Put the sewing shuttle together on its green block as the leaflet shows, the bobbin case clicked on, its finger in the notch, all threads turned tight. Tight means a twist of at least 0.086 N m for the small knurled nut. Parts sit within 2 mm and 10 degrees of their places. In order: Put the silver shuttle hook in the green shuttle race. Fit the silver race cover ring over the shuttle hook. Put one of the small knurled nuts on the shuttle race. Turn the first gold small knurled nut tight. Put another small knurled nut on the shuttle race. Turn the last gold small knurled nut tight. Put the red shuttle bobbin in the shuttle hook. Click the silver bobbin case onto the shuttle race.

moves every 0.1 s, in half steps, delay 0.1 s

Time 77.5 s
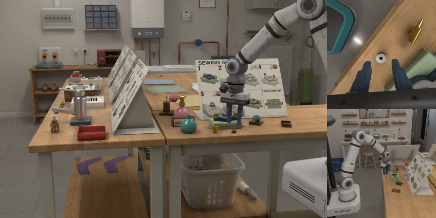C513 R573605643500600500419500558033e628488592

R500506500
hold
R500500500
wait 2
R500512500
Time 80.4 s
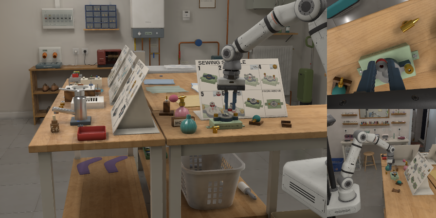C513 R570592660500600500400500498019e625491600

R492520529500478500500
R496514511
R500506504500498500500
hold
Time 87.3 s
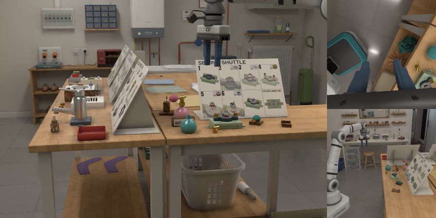C513 R543536576500600500437500578039e631489546

R490508498 B493513557
B495513546
B498515530
R495504498 B501515520
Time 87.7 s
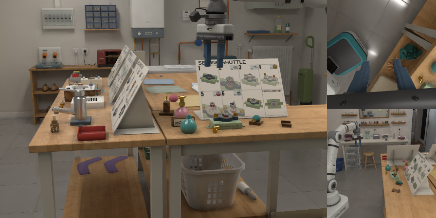C513 R541536562499600500430500571039e631489542

R500502504 B506515519
B513516519
B519516519
B525516522
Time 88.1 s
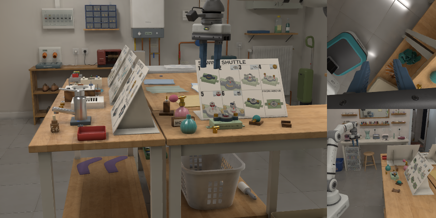C513 R534537550500600500424500565039e625489538

B530516528
B535516535
R499500498 B539517543
B543518550
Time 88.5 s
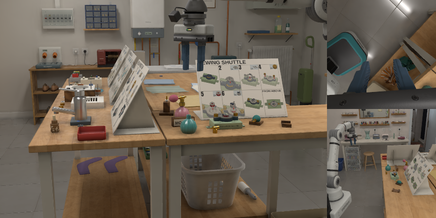C513 R518537538500600500418500557039e609489535

B546519556
R500500500 B549520562
B552522565
R499502498 B553523567
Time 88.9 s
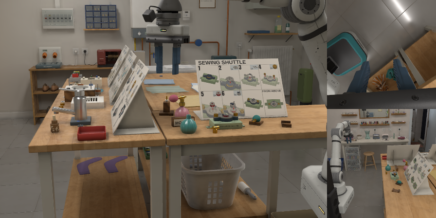C513 R501537519500600500411500546039e594489529

B552524566
B551527564
B551529560
B548530557
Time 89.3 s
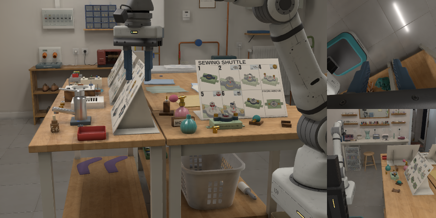C513 R482537487500600500403500526039e568489514

B544531552
B539533543
B535535536
B531537530
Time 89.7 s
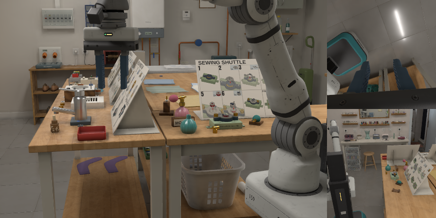C513 R473537462500600500401500511039e556489505

R501498502 B526538523
B522539516
B518540508
B513540499
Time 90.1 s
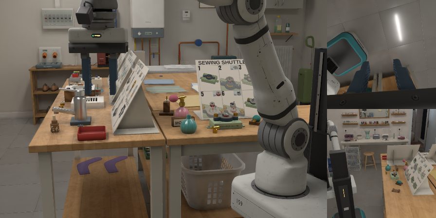C513 R469537445500600500400500501039e547489495

hold
R502498504
hold
hold
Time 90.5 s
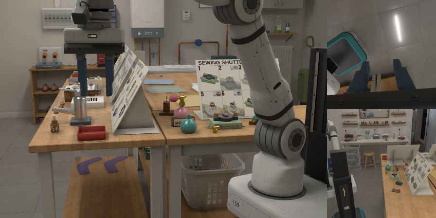C513 R468537445500600500400500501039e546489495

R500500500
hold
hold
hold
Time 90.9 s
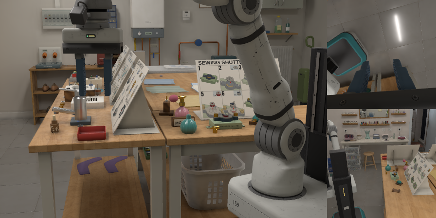C513 R467537446500600500400500501039e546489496

hold
B500500500
B501500497
B504500490
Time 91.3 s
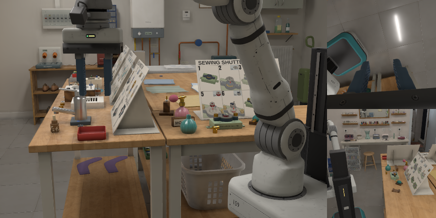C513 R469537445500600500400500501039e547489496

B506500479
B506500470
B507500462
R499500503 B508499454
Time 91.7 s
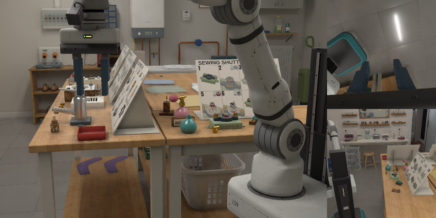C513 R465537449500600500400500504039e544489497

B508499444
B508498434
R501498502 B509497428
B510496421
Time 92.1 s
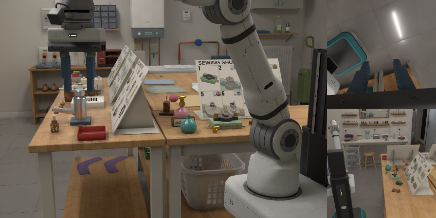C513 R454537463500600500401500515039e538489502

B511495412
B512493407
B513491402
R497500504 B514489400
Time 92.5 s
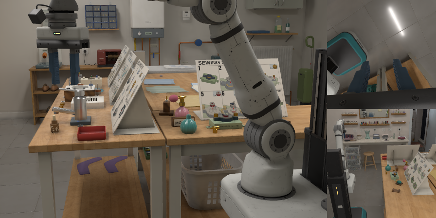C513 R442537484500600500405500531039e532489508

B514487400
B514485403
B515482406
B516479408
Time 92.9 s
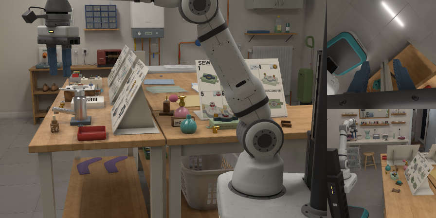C513 R430537526500600500418500557039e522489524

B517477406
B517475402
B519472404
B519470402
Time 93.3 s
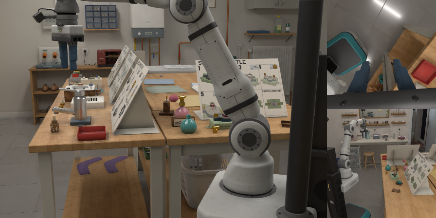C513 R429536558500600500432500573039e519489535

B519469401
B519466406
B519463411
B518462410
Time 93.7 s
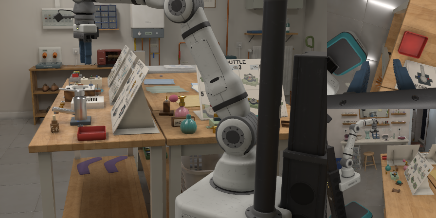C513 R435537596500600500453500588039e517489551

B517460415
B516458423
B514456426
B514453435
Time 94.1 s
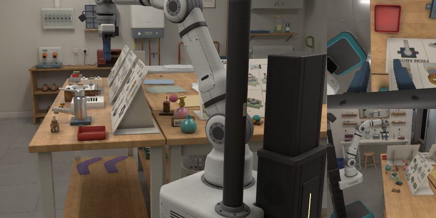C513 R450537631500600500476500597039e518489567

B512452439
B510450443
B510447451
R501502502 B508446458
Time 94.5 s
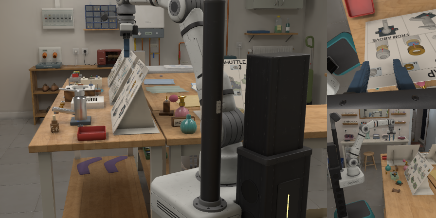C513 R468537657500600500497500600039e522489581

B506445465
B506443473
B504442479
B501442485
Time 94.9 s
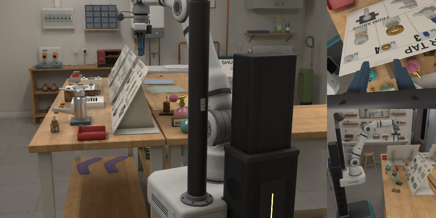C513 R480537670500600500509500600039e524489588

R498498496 B499441494
B498440502
R497500499
hold
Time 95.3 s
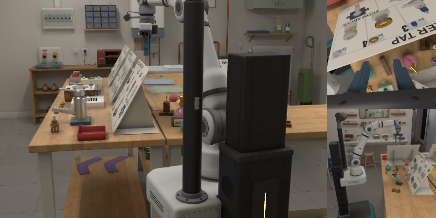C513 R483537674500600500512500599039e525489590

hold
R503500501 B500500500
R514500511
R530504525
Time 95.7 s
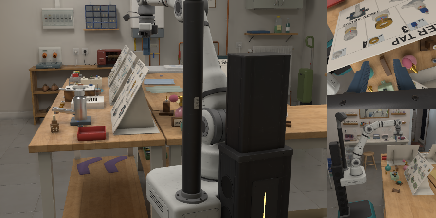C513 R482537674500600500511500599039e524489590

R560508544500502500500
R581514560
R585534580499504498500
R583550586500504496500
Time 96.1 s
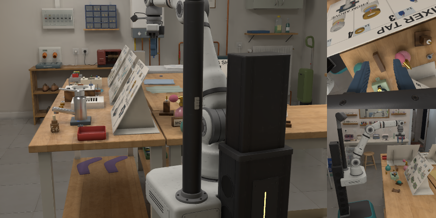C513 R493539682500600500512500599039e527491595

R574562586502504490500
R565572584502504486500
R557584583500504482500
R552592581499504480500
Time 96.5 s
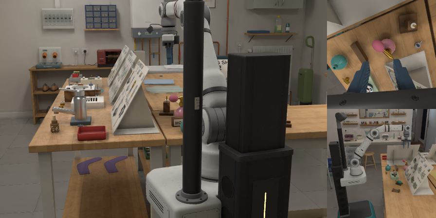C513 R512554702507600499515499599039e529503613

R545596576502504481500
R537598573502504486500
R531596565502504490500
R525594559502504495500
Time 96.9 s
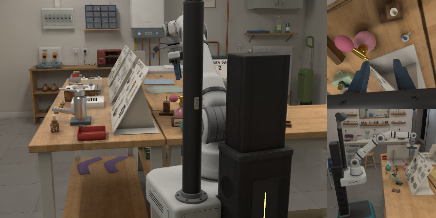C513 R521574718518598498518498598039e529519628

R520582548
R515574539503502501500
R514564533
R512558528
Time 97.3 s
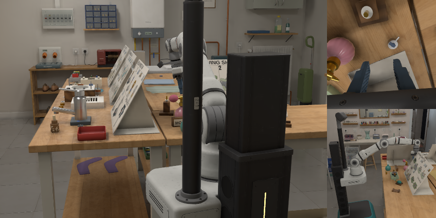C513 R526592728519598499520497598039e530531637

R512552523
R510544520
R507534514500502500500
R507526510
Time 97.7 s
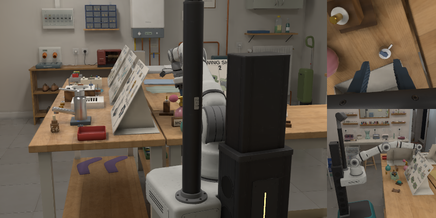C513 R528602732519598499520497598039e530540641

R505516506
hold
hold
hold
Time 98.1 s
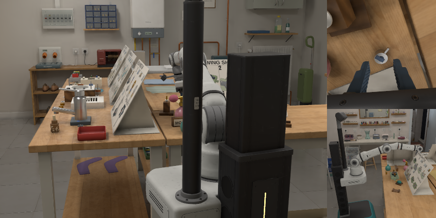C513 R529606733519598499521497598039e531542642

R500500500
R500502500
R500510500
R502520499500498500500
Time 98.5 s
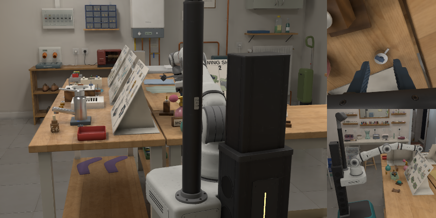C513 R529606733519598499521497598039e531542642

R504526498
R504526498
R504522500
R504520500
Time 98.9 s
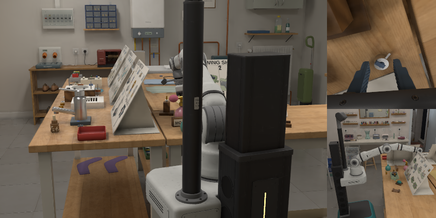C513 R529612733519598499520497598039e531542642

R503512501
hold
hold
R499498498500500500461
hold
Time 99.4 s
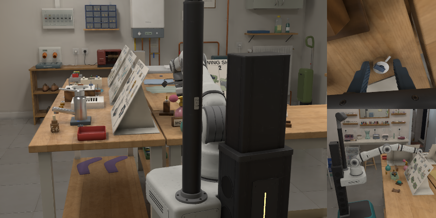C513 R530613733519598499520497598039e531543642

hold
hold
R502500499
hold
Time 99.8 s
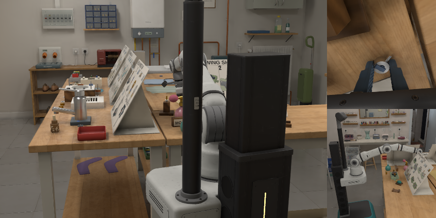C513 R530613733519598499520497598025e531542642

hold
R500500500
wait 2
R497484499
R493464499
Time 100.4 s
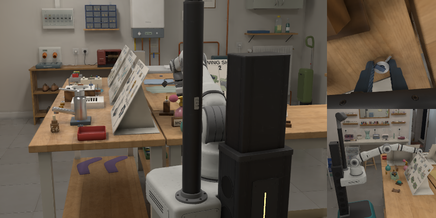C513 R530612733519598499520497598024e531542642

R488442495
R486428489
R484416481
R486408471
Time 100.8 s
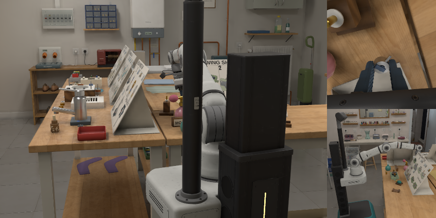C513 R527598731519598499520497598024e530537639

R490402454500502500500
R495402437
R509410419
R523424408
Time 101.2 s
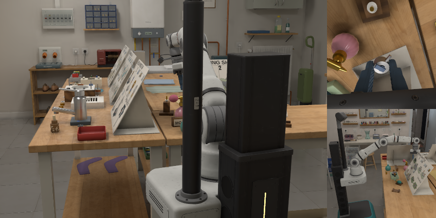C513 R526578719519598499521496598024e530516627

R541442399
R553460395
R563478399
R571490401
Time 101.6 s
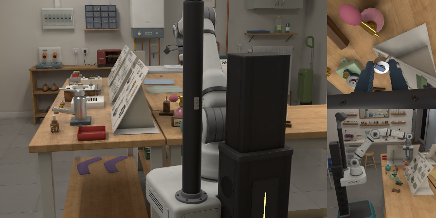C513 R536569697519598500521496598024e537496606

R580502406499506498500
R587512410499510498500
R590522417498516501500
R593528422498518501500
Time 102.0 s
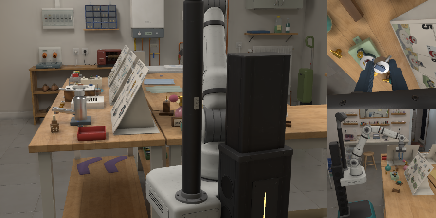C513 R554571678519598498528497596024e544486589

R594536428500522500500
R594542433500522500500
R593550440499522498500
R592558447499520498500
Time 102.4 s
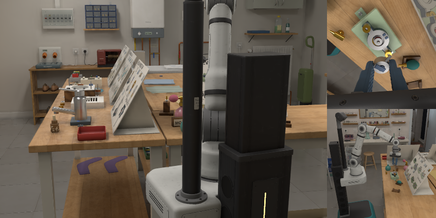C513 R574580663518598495543497590024e549484581

R585564455499518498500
R575566462499514498500
R560564472499510498500
R546562479
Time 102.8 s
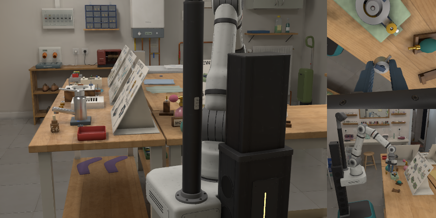C513 R590594654518598493552497585024e555485584

R531560487500502500500
R521554492
R512542496
R506530499
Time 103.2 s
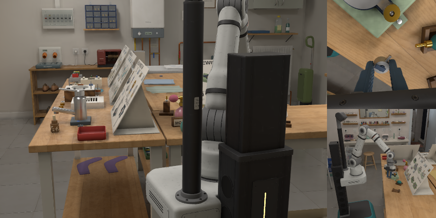C513 R595605652518598492553497585024e559488589

R502516499
R501506502
hold
R500500500
hold
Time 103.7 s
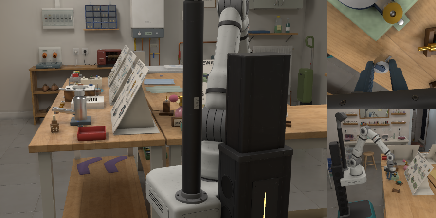C513 R595608652518598492553497585024e560488590

hold
R500506500
R500514500
R498518501
R498516501
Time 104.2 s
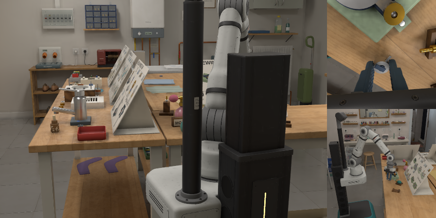C513 R595610652518598492553497585024e560489591

R499516498
R499514498502500499515
R500510500
R500504500500500500500
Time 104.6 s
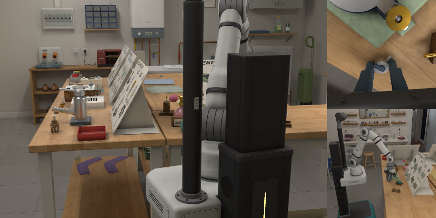C513 R595613652518598493553496585031e561490593

hold
hold
hold
R500498500504514503500
R498496501507530505500
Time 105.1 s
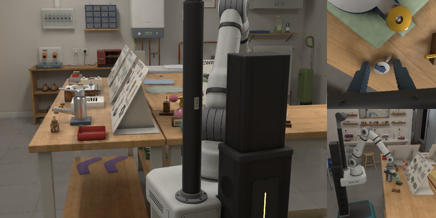C513 R595613652518598493554497584039e561490593

R498496501512546510500
R498496501513558513500
R498496501513562513500
R498498501512560514500
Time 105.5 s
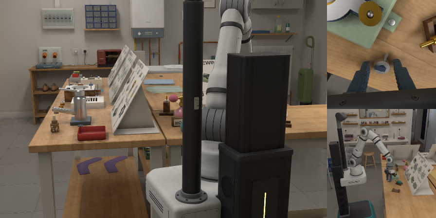C513 R595612652508600496581495559039e563489591

R500498500508548512500
R502498499504532509500
R500498500502516504500
hold
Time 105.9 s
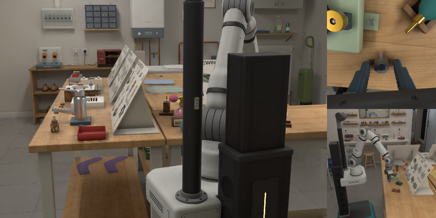C513 R595612652500600500595500531039e564489590

hold
hold
R500500500500498500460
hold
hold
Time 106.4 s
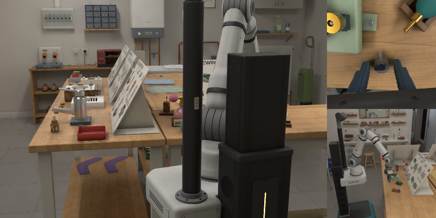C513 R595612652501600500595499531039e564489591

hold
hold
hold
hold
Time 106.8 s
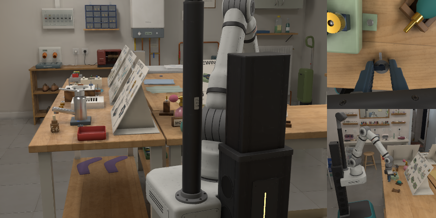C513 R595612652501600500595499531025e564489591

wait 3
R500484500500502500500
R498464501
R494436501501504502500
R487418504499506503500
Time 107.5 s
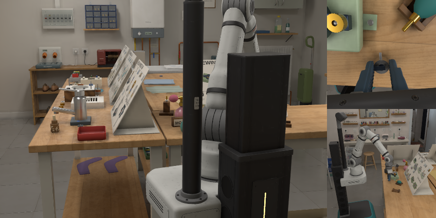C513 R594607653500600500595499530025e562487586

R467408514498508501500
R445412528500508500500
R418444541500510500500
R405482548500510500500
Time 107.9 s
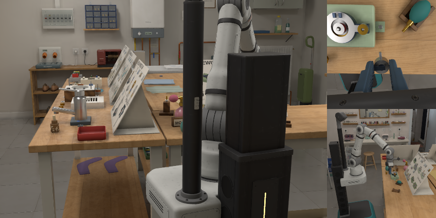C513 R586588657500600500597500524025e555484581

R414518543498508501500
R434536533501506502500
R462538519501504502500
R484530508
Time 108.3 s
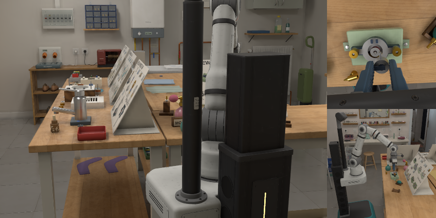C513 R569592665501600500598499519025e552486587

R496518502501502502500
R500508500
hold
hold
